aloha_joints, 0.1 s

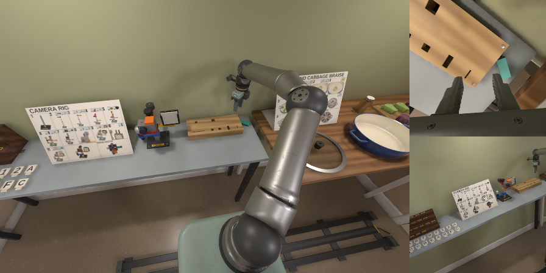R joints 43 58 57 69 -47 76 -30, 658 -168 163, 0 0 -100, 64 -77 0, 41. Torso joints 534. Base. Camera 8 137 721, 64 -11 -76, -17 -99 0
[0.757, 1.006, 0.988, 1.210, -0.814, 1.320, -0.517, 0.37, 0.534, 0.000, 0.000, 0.000]

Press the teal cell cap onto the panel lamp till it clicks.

[0.777, 1.082, 0.962, 1.150, -0.850, 1.296, -0.679, 0.37, 0.534, 0.000, 0.000, 0.000]
